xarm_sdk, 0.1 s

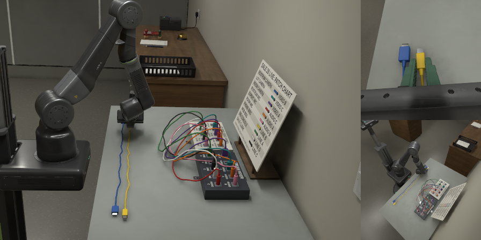R 327 306 876, -2 79 -62, 100 2 0, 15. Base. Camera 369 -1478 1664, 9 91 -39, 100 -8 6
arm.set_servo_cartesian([327.4, 306.5, 876.3, -179.6, -52.0, 90.7])
arm.set_gripper_position(114)
base.move(0.0, 0.0, 0.0)

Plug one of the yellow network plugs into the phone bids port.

arm.set_servo_cartesian([328.1, 306.7, 887.5, -179.6, -52.1, 90.8])
arm.set_gripper_position(0)
base.move(0.0, 0.1, 0.0)
